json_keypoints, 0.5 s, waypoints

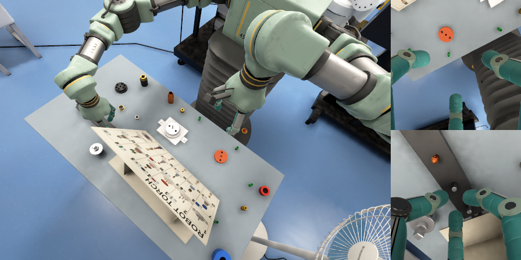R 638 -266 84, 0 0 -100, -50 87 0, 21, tips 0 -18 147, 16 9 146, -16 9 146. L 439 108 325, 0 0 -100, 0 -100 0, 68, tips 0 42 147, 36 -21 147, -36 -21 147. Base. Camera 723 143 744, -40 -17 -90, -62 78 12
{"right": {"points": [638.3, -266.0, 204.4, 648.0, -283.9, 84.4, 627.6, -248.7, 84.4], "thumb": [0.0, -18.4, 146.6], "index": [16.0, 8.9, 146.3], "middle": [-16.0, 8.9, 146.3]}, "left": {"points": [439.1, 108.2, 445.0, 439.0, 64.5, 324.9, 438.9, 152.2, 325.0], "thumb": [0.0, 41.9, 146.7], "index": [36.3, -20.9, 146.8], "middle": [-36.2, -20.9, 146.8]}, "base": [0.0, 0.0, 0.000]}

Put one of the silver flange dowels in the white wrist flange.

{"right": {"points": [639.1, -266.0, 192.1, 649.5, -284.2, 72.2, 628.6, -249.0, 72.0], "thumb": [0.0, -18.3, 146.5], "index": [15.7, 9.6, 147.1], "middle": [-15.7, 9.6, 147.1]}, "left": {"points": [439.3, 108.1, 444.6, 439.1, 64.3, 324.5, 439.0, 152.1, 324.6], "thumb": [0.0, 42.0, 146.0], "index": [36.6, -21.1, 146.9], "middle": [-35.9, -21.4, 146.9]}, "base": [-0.2, 0.3, 0.000]}
